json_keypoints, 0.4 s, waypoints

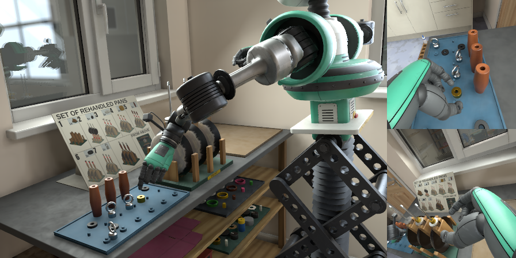R 389 -183 383, 1 88 -47, 100 -2 0, 21, tips 14 22 125, 15 72 126, 6 43 74, -10 40 66, -22 39 59. L 447 390 65, 40 14 -90, 33 -95 0, 21, tips 15 -22 124, 15 -72 126, 7 -43 74, -10 -40 66, -21 -39 60. Base. Camera -275 1145 490, 55 -80 -25, -83 -56 -6
{"right": {"points": [387.5, -288.3, 440.1, 368.8, -182.3, 383.2, 409.7, -183.0, 383.3], "thumb": [14.3, 21.6, 124.9], "index": [15.5, 71.8, 125.9], "middle": [6.2, 43.2, 73.7], "ring": [-9.8, 40.3, 65.7], "little": [-21.5, 38.8, 59.2]}, "left": {"points": [398.7, 373.2, 173.8, 454.0, 370.8, 65.4, 440.6, 409.7, 65.5], "thumb": [15.5, -21.5, 124.4], "index": [14.7, -71.9, 125.8], "middle": [6.5, -43.4, 74.0], "ring": [-9.9, -40.2, 66.1], "little": [-21.5, -39.1, 59.7]}, "base": [0.0, 0.0, 0.000]}

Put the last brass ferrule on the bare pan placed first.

{"right": {"points": [387.6, -288.3, 440.2, 368.9, -182.3, 383.3, 409.9, -182.9, 383.3], "thumb": [14.5, 21.8, 124.9], "index": [15.4, 71.6, 125.8], "middle": [6.1, 43.3, 73.9], "ring": [-9.9, 40.0, 65.5], "little": [-21.4, 39.6, 59.0]}, "left": {"points": [398.4, 391.6, 131.3, 453.6, 389.3, 22.9, 440.3, 427.9, 23.0], "thumb": [15.4, -21.0, 124.4], "index": [14.6, -71.5, 125.8], "middle": [6.5, -43.5, 74.2], "ring": [-9.9, -40.4, 66.2], "little": [-20.9, -39.5, 58.8]}, "base": [0.0, -0.2, 0.000]}
